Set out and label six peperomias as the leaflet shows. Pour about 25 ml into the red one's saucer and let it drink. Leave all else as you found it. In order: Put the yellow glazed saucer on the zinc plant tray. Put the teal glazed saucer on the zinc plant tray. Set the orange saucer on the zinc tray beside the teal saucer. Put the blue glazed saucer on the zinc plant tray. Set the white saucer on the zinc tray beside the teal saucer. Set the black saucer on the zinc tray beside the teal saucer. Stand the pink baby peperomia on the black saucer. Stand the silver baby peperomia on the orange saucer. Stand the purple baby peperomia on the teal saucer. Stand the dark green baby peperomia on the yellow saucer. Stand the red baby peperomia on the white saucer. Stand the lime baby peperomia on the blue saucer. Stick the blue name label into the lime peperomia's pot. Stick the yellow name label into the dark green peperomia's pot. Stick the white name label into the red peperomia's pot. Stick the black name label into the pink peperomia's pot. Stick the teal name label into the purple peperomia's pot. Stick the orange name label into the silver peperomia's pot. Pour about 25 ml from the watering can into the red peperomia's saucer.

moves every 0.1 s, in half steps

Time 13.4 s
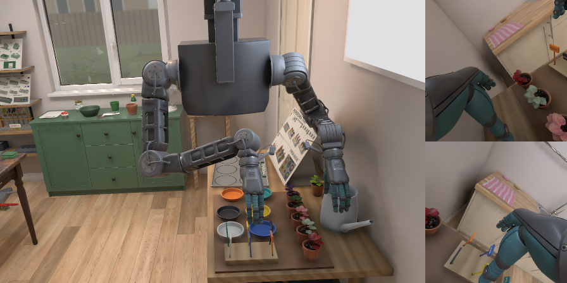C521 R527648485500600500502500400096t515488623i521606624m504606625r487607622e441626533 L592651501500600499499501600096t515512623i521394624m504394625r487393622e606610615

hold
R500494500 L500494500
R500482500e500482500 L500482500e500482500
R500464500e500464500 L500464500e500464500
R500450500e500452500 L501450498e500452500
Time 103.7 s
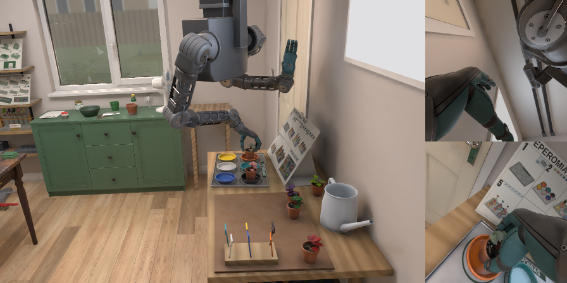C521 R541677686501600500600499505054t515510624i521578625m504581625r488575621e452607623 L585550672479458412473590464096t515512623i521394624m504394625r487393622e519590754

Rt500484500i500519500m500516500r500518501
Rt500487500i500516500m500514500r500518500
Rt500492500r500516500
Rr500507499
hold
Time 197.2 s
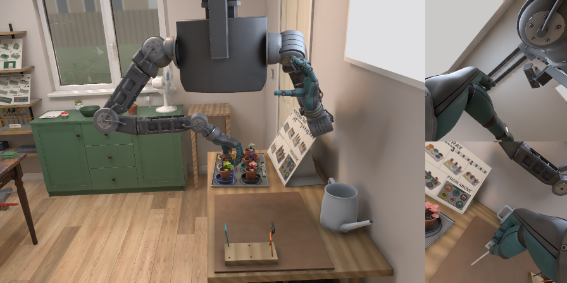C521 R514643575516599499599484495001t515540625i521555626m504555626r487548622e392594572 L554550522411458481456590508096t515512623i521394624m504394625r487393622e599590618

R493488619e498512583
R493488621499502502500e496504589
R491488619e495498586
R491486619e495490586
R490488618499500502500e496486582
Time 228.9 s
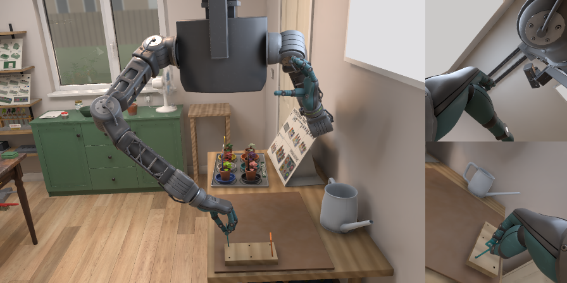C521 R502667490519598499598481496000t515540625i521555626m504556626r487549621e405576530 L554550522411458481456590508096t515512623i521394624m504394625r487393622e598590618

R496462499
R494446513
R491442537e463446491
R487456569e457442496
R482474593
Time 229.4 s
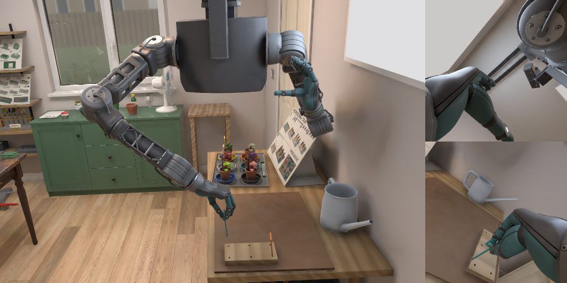C521 R500655496519598498598481496000t515540625i521555626m504556626r487549621e398566528 L554550522411458481456590508096t515512623i521394624m504394625r487393622e599590618

R485488600501500502500
R488492588
R490492581e468502530
R488494595e445550578
R488494609
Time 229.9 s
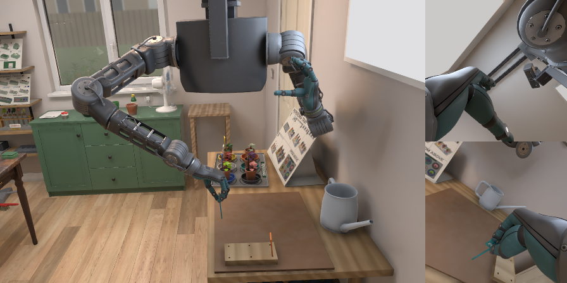C521 R496653520518598499598482496000t515540625i521555626m504556626r487549621e389562534 L554550522411458481456590508096t515512623i521394624m504394625r487393622e599590618

R493490613
R496488611499500502500
R499488615
R501490615499502502500
R505490614
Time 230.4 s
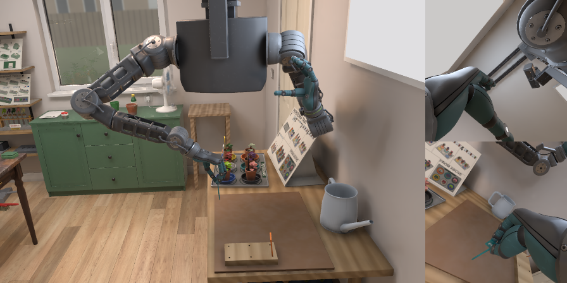C521 R496649549517599499598483495000t515540625i521555626m504556626r487549621e380574558 L554550522411458481456590508096t515512623i521394624m504394625r487393622e599590618

R510490614
R516490613499500502500
R520490615501500502500
R522488613e511532568
R522488613e515530567
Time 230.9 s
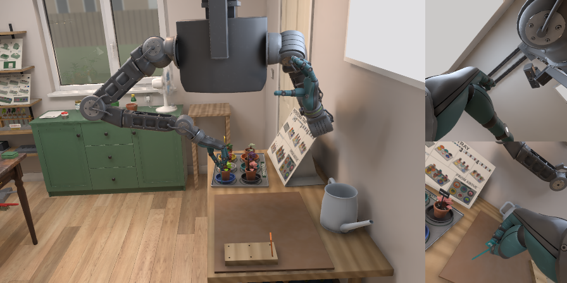C521 R500647578516599499599484494000t515540625i521555626m504556626r487549621e380583578 L554550522411458481456590508096t515512623i521394624m504394625r487393622e599590618

R527488612499500502500e521532569
R531490612e529534571
R538490610e535534571
R539490608499500502500e539532570
R542488609e544530570
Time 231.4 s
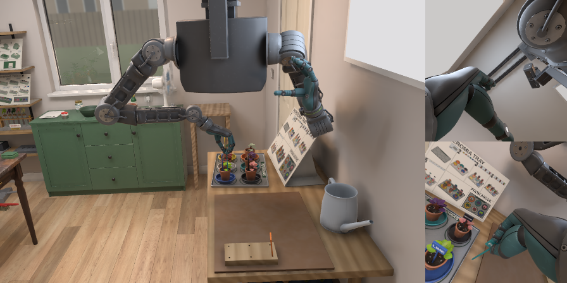C521 R508644606515599498599485494000t515540625i521555626m504556626r487549621e387591596 L554550522411458481456590508096t515512623i521394624m504394625r487393622e599590618

R543488607501502502500e548528571
R548490604e555526569
R555490602e561524568
R560490599e566522566
R560490599499500502500e570518565
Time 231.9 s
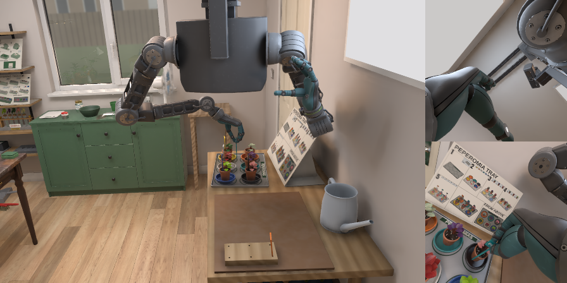C521 R521641632513599499599486493000t515540625i521555626m504556626r487549621e402598614 L554550522411458481456590508096t515512623i521394624m504394625r487393622e599590618

R560490598e571512563
R559494597e570506559
R548516577e557506540
R533542552e542506519
R516554524e524508503
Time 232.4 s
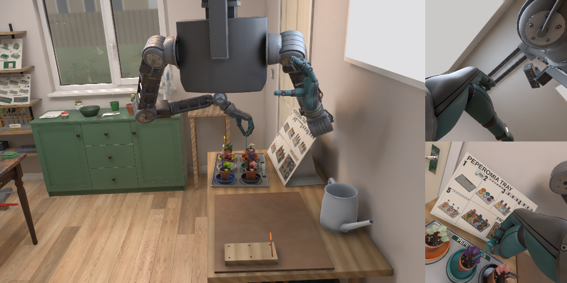C521 R534643653512599498599488493000t515540625i521555626m504556626r487549621e417600626 L554550522411458481456590508096t515512623i521394624m504394625r487393622e598590618

R506548508502500501500e510506495
R500530500t502509498m500496498e502506492
hold
hold
hold
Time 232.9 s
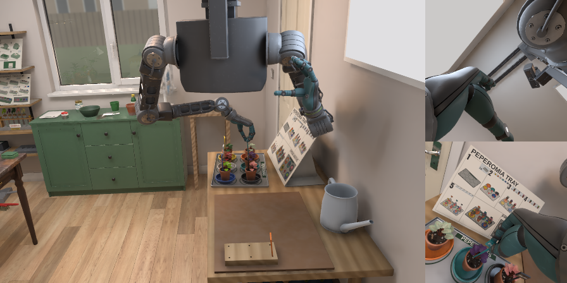C521 R535650654512599499599488492000t515540625i521555626m504555625r487549621e419601625 L554550522411458481456590508096t515512623i521394624m504394625r487393622e598590618

R500502500495500503500
R501504502492500506500
R503506505489500507500
R503508505489498509500
R501514502489498507500
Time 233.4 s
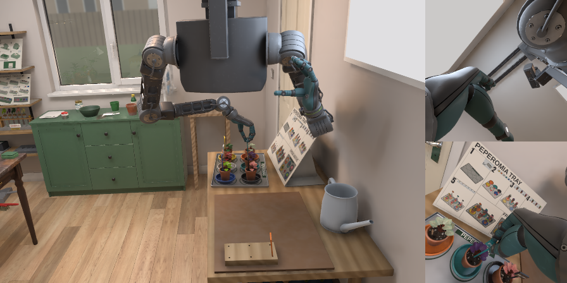C521 R535651655507599492599492493000t515540625i521555626m504555625r487549621e422601627 L554550522411458481456590508096t515512623i521394624m504394625r487393622e598590618

R502518501
R500520500498500501500
R500520500
R500522500
R501524498
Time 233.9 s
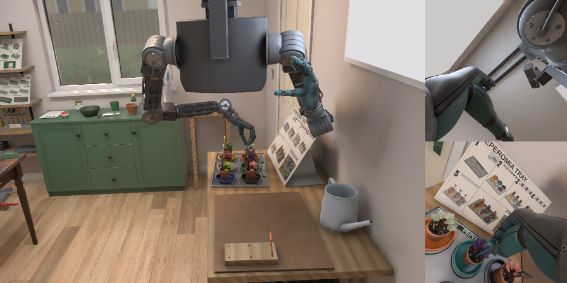C521 R535656655506599489600494494000t515540625i521555626m504555625r487549621e423601627 L554550522411458481456590508096t515512623i521394624m504394625r487393622e598590618

R501516498
R500506500
hold
hold
R502504501t501513495i499492497m500496498
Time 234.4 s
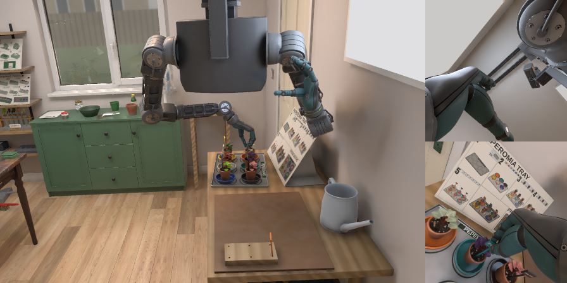C521 R535658655506599489600494494000t515540625i521555626m504555625r487549621e424601627 L554550522411458481456590508096t515512623i521394624m504394625r487393622e598590618

R502508501t502525489i499486494m500492496
R500512500t504537480i498478490m501488494
R500514500t505539477i498476488m501487493
R499514498
R497516497t505538478
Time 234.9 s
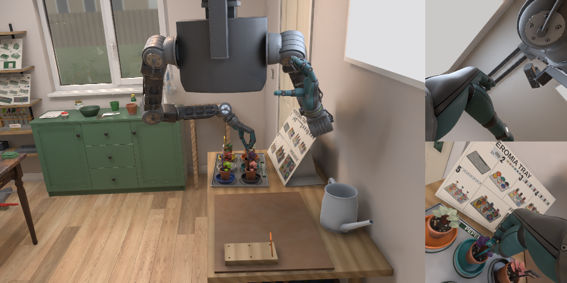C521 R535660655506599489600493494000t515542624i521555626m503555625r487549621e424602626 L554550522411458481456590508096t515512623i521394624m504394625r487393622e598590618

R493520496
R490524497
R491524495
R491522495t506539477m502488494
R495514496
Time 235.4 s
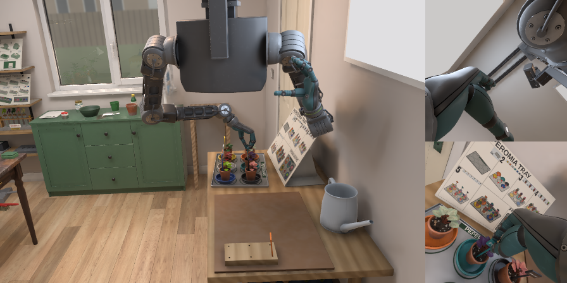C521 R535661655507599490600492494000t514543624i521555626m502555625r487549621e424602626 L554550522411458481456590509096t515512623i521394624m504394625r487393622e598590618

R497504497
R499496498
R501490498e503502497
R501486498
R502484501
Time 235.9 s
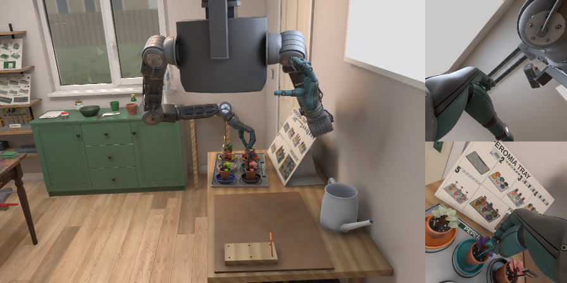C521 R535659654506599489600494494000t515543624i521555626m503556625r487549621e424602626 L554550522411458481456590508096t515512623i521394624m504394625r487393622e598590618

R499490502
hold
hold
hold
hold
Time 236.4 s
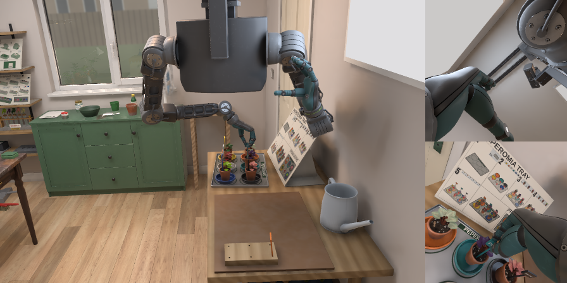C521 R535658655506599489600494494000t515543624i521555626m503556625r487549621e424602626 L554550522411458481456590508096t515512623i521394624m504394625r487393622e598590618

hold
hold
hold
hold
R503506503
R505510506
